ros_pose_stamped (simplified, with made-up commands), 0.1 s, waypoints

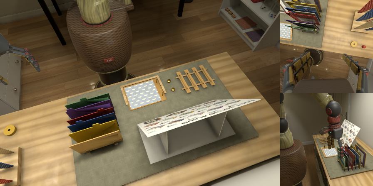R 406 -344 293, 6 9 -99, 23 -97 -7, 116. Base. Camera 949 6 831, -51 11 -85, 28 96 -4
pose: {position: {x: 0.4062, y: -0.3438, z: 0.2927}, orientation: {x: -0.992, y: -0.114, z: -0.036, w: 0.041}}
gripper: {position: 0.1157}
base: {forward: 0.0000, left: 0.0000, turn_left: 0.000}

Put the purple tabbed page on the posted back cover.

pose: {position: {x: 0.4354, y: -0.3285, z: 0.2807}, orientation: {x: -0.960, y: -0.249, z: -0.089, w: 0.087}}
gripper: {position: 0.0576}
base: {forward: 0.0005, left: -0.0005, turn_left: 0.000}
